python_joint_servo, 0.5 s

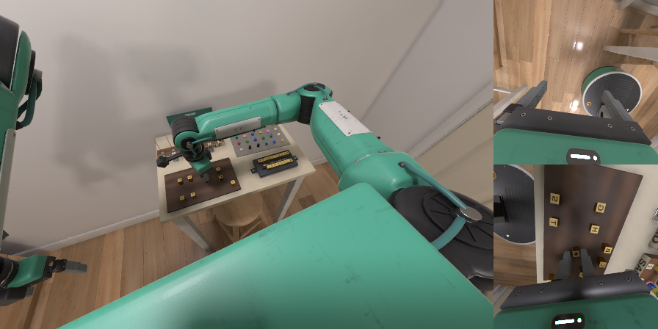R joints 80 23 -91 110 -100 89 -19, 485 -22 53, 0 -1 -100, 96 27 0, 20. L joints 116 -14 134 135 97 47 67, 344 421 33, 0 0 -100, 0 -100 0, 110. Torso joints 558. Base. Head -24 53. Camera 123 -30 560, 54 -25 -80, -41 -91 0
right.servo_j([1.402, 0.403, -1.585, 1.914, -1.749, 1.555, -0.332])
right.gripper.move(0.020)
left.servo_j([2.027, -0.244, 2.335, 2.354, 1.685, 0.814, 1.161])
left.gripper.move(0.110)
torso.move(0.558)
base.move(0.000, 0.000, 0.000)
head.move(-0.425, 0.926)

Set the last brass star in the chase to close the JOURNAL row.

right.servo_j([1.376, 0.399, -1.605, 1.902, -1.782, 1.532, -0.336])
